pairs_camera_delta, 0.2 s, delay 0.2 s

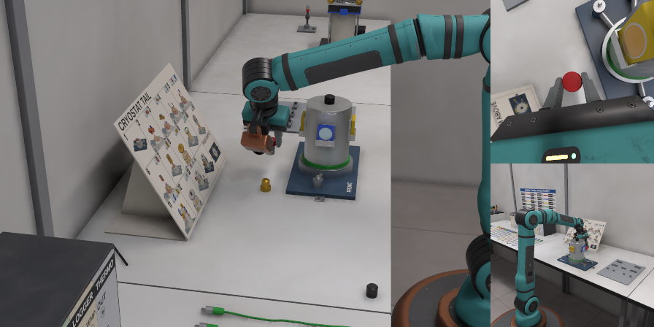R 65 -59 1847, 13 61 78, 95 16 -28, 34. Camera 827, 1 -90 -44

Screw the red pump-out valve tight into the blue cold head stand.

position x=+60 y=+27 z=-89 rotation rx=-0.4 ry=-4.6 rz=-1.5 grip=-34
